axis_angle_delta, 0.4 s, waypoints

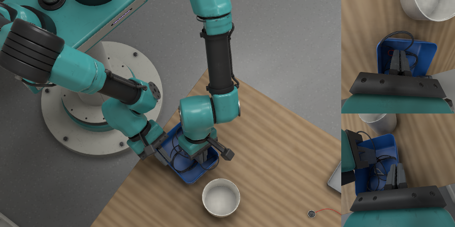R 601 -103 853, 75 5 -66, -1 -100 -9, 2. L 660 -26 839, 26 -19 -95, -7 -98 18, 2. Camera 976 -305 2354, -29 19 -94, 68 73 -6

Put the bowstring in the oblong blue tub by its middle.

right position: 0.0 0.0 0.0; rotation: 0.99 -0.02 0.12 0.1; gripper: 0.0
left position: 0.0 0.0 -0.2; rotation: 0.36 0.93 0.08 1.1; gripper: 0.3
